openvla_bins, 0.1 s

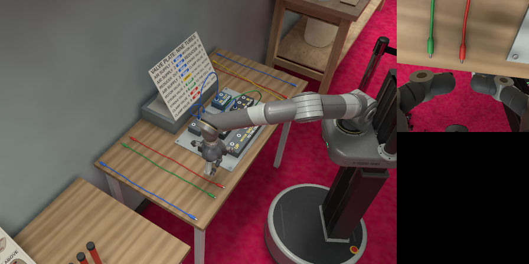R 79 168 1711, 13 71 69, 46 -66 59, 17, tips 0 -21 158, 30 125 157, 0 19 160, -30 125 157. Base. Camera 2344, 0 -67 -74

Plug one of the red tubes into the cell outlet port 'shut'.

128 129 130 128 128 128 28 128 128 128 128 128 128 128 128 128 128 128 128 128 128 128
